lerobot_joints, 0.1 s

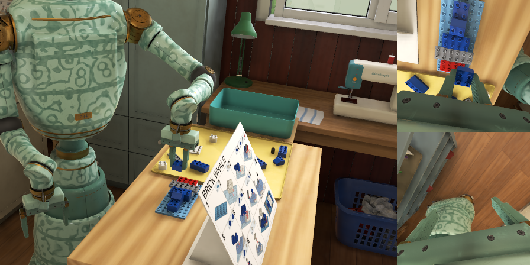R joints 3 -1 -6 96 36 -114 43, 358 -203 713, 0 0 -100, 0 -100 0, 110. L joints 57 36 -63 97 99 -117 39, 471 197 894, 0 1 -100, -79 -61 0, 31. Torso joints 368. Base. Camera 1485 -445 1579, -74 52 -43, 55 84 7
{"right_j1.pos": 3.0, "right_j2.pos": -1.3, "right_j3.pos": -5.7, "right_j4.pos": 95.6, "right_j5.pos": 36.0, "right_j6.pos": -114.0, "right_j7.pos": 43.1, "right_grip.pos": 100, "left_j1.pos": 57.0, "left_j2.pos": 36.2, "left_j3.pos": -62.7, "left_j4.pos": 96.6, "left_j5.pos": 99.3, "left_j6.pos": -117.4, "left_j7.pos": 38.6, "left_grip.pos": 28, "t1.pos": 367.7, "forward.pos": 0.0, "left.pos": 0.0, "turn_left.pos": 0.0}

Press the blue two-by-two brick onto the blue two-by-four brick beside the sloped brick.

{"right_j1.pos": 3.0, "right_j2.pos": -1.3, "right_j3.pos": -5.6, "right_j4.pos": 95.6, "right_j5.pos": 36.1, "right_j6.pos": -114.0, "right_j7.pos": 43.1, "right_grip.pos": 100, "left_j1.pos": 60.5, "left_j2.pos": 26.3, "left_j3.pos": -63.3, "left_j4.pos": 83.7, "left_j5.pos": 96.4, "left_j6.pos": -116.3, "left_j7.pos": 36.0, "left_grip.pos": 0, "t1.pos": 367.7, "forward.pos": -0.1, "left.pos": 0.0, "turn_left.pos": 0.0}
